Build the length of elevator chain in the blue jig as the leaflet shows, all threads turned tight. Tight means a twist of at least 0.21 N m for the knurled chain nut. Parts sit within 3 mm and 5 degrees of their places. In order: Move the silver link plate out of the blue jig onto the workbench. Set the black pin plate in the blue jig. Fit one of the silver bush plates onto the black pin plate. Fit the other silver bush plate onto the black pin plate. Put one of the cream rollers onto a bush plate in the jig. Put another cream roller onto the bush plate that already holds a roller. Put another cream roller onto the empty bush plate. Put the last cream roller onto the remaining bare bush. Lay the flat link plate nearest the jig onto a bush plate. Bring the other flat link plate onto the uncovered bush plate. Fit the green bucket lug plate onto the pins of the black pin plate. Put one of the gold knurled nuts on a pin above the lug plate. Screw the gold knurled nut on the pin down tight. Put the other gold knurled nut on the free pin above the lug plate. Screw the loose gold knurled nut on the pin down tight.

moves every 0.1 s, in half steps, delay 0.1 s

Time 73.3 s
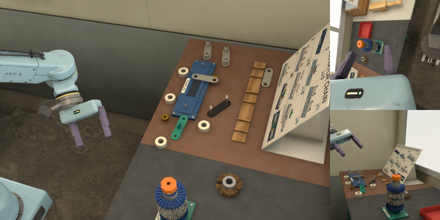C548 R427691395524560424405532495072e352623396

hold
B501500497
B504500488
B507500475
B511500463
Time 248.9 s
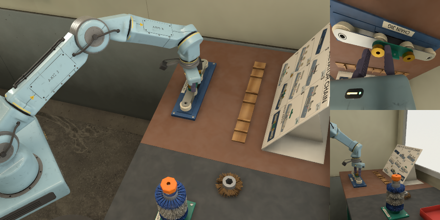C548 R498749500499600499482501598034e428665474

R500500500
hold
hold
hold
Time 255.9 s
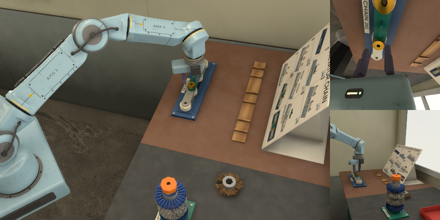C548 R502744497499600500599501515034e427668477

R495500511500398500500
R491500511500398500500
R489500509498400500500
R489500507498400500500e501484492
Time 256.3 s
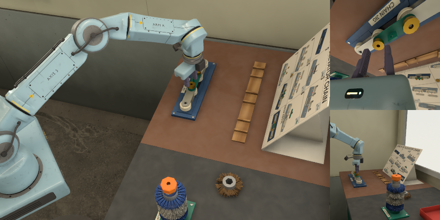C548 R501744499499600500561501580034e427667476

R487500505500398500500e504478486
R486500500500400500500e501478488
R488512501500428500500
R496526502500464500500
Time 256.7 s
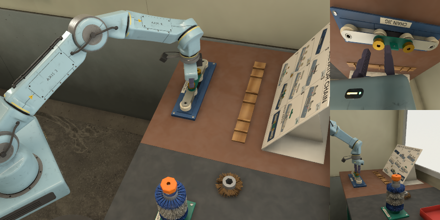C548 R498745500500600499487501599034e427663474

R500528498500488500500
R500522496500496500500
R498512496
hold
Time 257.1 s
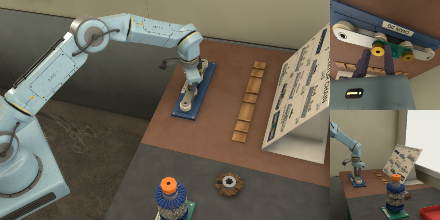C548 R498750500499600499482501598034e428665474

hold
hold
R502500500500500500466
hold
hold
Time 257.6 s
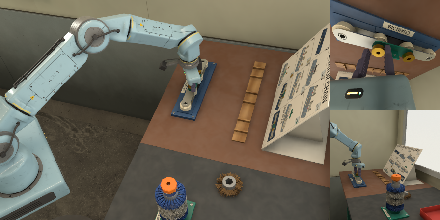C548 R498750500499600499482501598027e428665474

hold
R500500500500504500500
R504502500500536500500
R508502501500576500500
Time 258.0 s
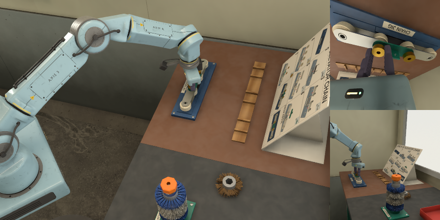C548 R498750500499600499486501599026e428665474

R510502499500596500500
R510502497500602500500
R511502495500602500500
R509502493500602500500
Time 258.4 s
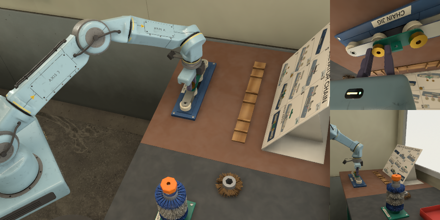C548 R501750499499600499561501579026e428669476

R509502493500604500500
R505502490500604500500
R503502490500606500500
R501502488500606500500
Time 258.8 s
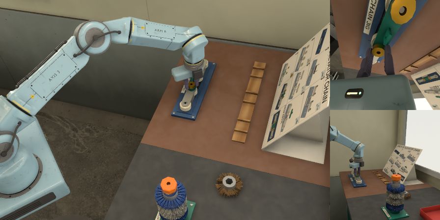C548 R502750497499600499597501522026e428670477

R499502488500608500500
R497502490500606500500
R495502489500606500500
R495502491500606500500
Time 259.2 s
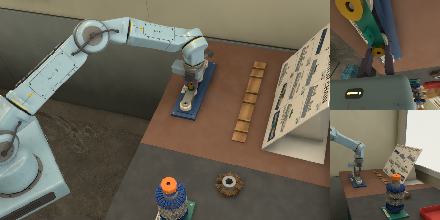C548 R501750494499600500584501445026e427671479

R493502493500608500500
R490502495500608500500
R490502497498604498500
R490502499498604498500
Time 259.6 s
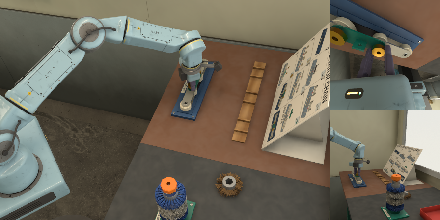C548 R499750493499600500519500402026e424670481

R490502501500604500500
R492502503500602500500
R491502505500602500500
R491502507500600500500
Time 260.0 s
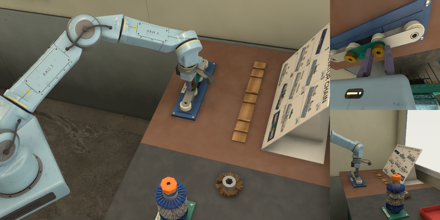C548 R496750494499600500437499423026e420671485

R493502507500598500500
R495502508500598500500
R497502510500596500500
R499502510500594500500
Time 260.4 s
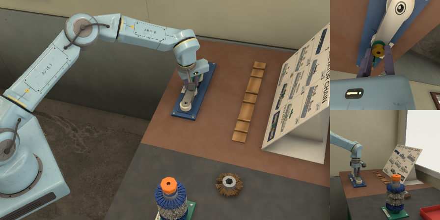C548 R495750496500600500401500484026e418672487

R501502508500592500500
R501502508500594500500
R503502508500596500500e499518508
R505502509500594502500e501522506
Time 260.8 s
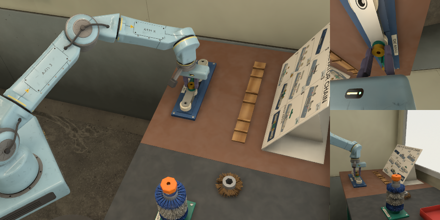C548 R495750498500600500410500545026e418673487

R506502505500568502500
R502502502500532500500
hold
hold
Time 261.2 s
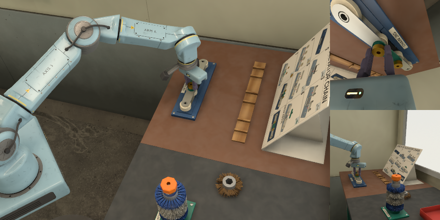C548 R496750499500600499435500576026e418676488

R500502500500500502510
R500502500500500502508
hold
hold
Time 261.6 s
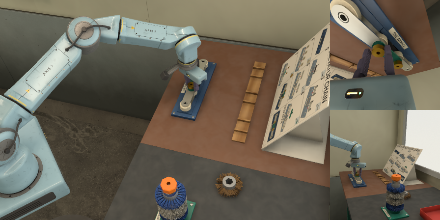C548 R496750499499600499435500576034e419676488

R500494500500492500500
R496474498500470500500
R492458497500446498500
R491468493500424498500
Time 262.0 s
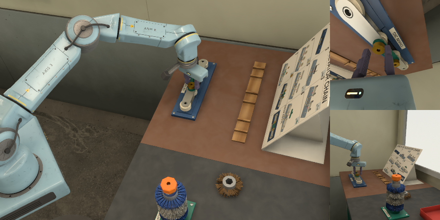C548 R496745498500600500421500561034e417673488

R493490489500412500500
R497500488500408502500
R499500488500408500500e505484489
R501500488500406500500e503484488
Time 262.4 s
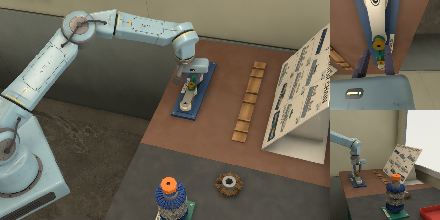C548 R495744496499600500400499497034e417669487

R503498488500404500500
R505500489500404500500
R507500489500402500500
R509500489500400500500
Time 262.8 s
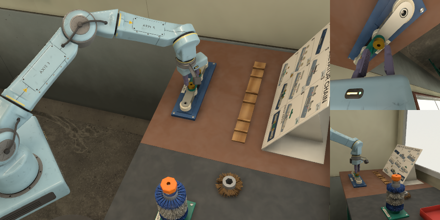C548 R496744494499600500427499431034e419667484

R511500493500400500500
R513500495500400500500
R514500498500396500500
R514500500502398500500
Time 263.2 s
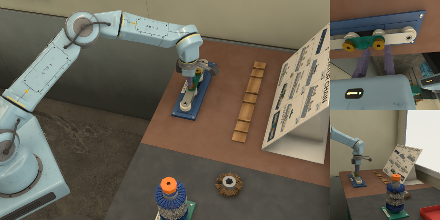C548 R498744492499600499485499401034e421667482

R514500504502394500500
R513500505500392500500
R511500507500396500500
R511500509500396500500
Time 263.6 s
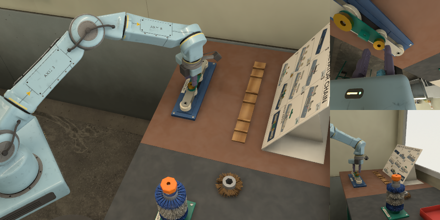C548 R501744493499600500560500420034e424667479

R509500513500394500500
R505500513500394500500
R503500512500394500500
R500500514500394500500
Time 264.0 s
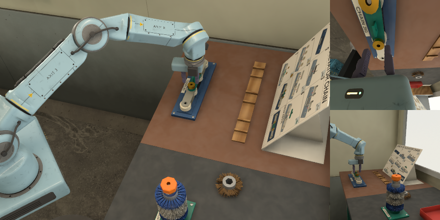C548 R502744496499600500599501488034e427668477

R496504514500398500500
R495516511500410500500
R495528510500426500500
R496530504500458500500
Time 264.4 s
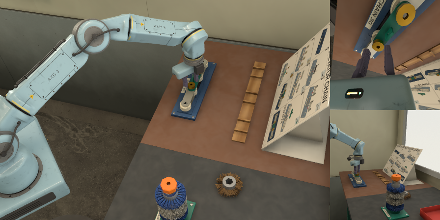C548 R502747499499600500580501561034e428669476

R496520498
R498510500
hold
R500500500
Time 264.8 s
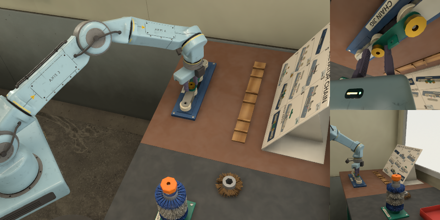C548 R501750499499600500576501565034e428670476

hold
R500500500500500500466
R500500500
hold
hold
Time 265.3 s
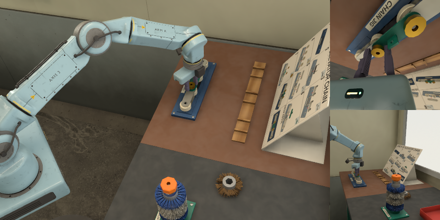C548 R501750498499600500576501565027e428670476

hold
hold
R502500500500510500500
R503500494500548500500
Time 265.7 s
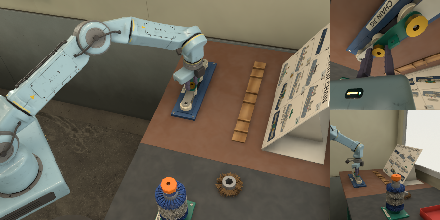C548 R501750498499600500576501565026e428669476

R505500490500586500500
R503502488500604500500
R501502488500604500500
R499502488500604500500
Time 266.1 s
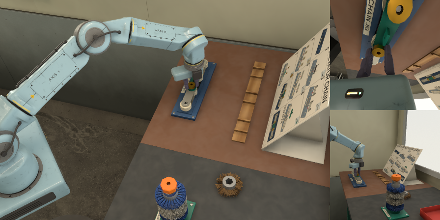C548 R502750497499600500599501516026e428670477

R497502488500608500500
R495502487500608502500
R493502489500604502500
R491502491500606500500
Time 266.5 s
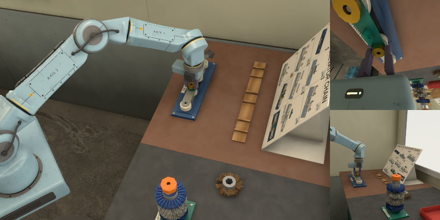C548 R501750494499600500580501441026e426671479

R489502493500606500500
R489502495500606500500
R488502497500604500500
R488502501500604500500
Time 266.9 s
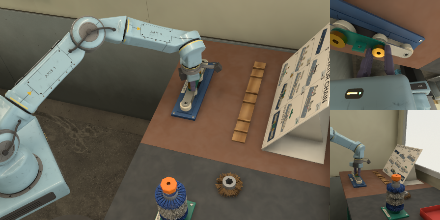C548 R499750493499600500504500400026e422670482

R488502503500602500500
R489502505500602500500
R489502505500600500500e486510517
R493502507500598500500e488514517
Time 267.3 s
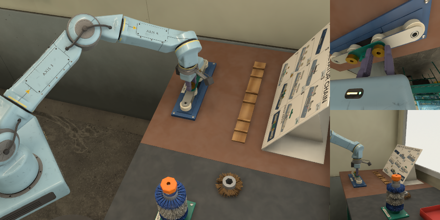C548 R496750494499600500433500426026e419671486

R495502510500598500500e491510511
R497502510500586500500e495508508
R497502508500572500500e495508508
R499502506500564500500
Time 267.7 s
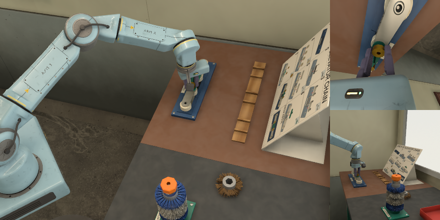C548 R495750495500600500403500477026e418673487

R499502506500560500500
R501502506500558502500
R501502506500560502500
R502502504500544500500
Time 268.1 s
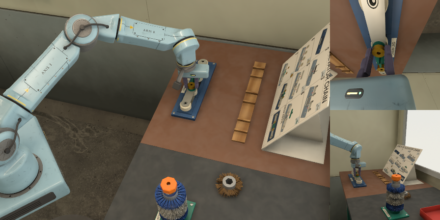C548 R495750497499600500404499528026e418674488

R500502502
hold
hold
R502502504500536500500
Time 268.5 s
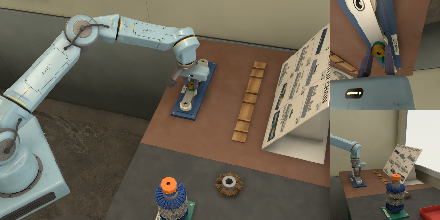C548 R495750498500600500409500541026e418674488

R503502506500568500500
R504502504500552500500
hold
hold
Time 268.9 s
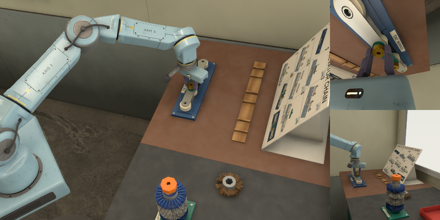C548 R496750498500600499426500568026e418675488

hold
R500502500500502500540
R500502500500502500540
R500500500500502500540
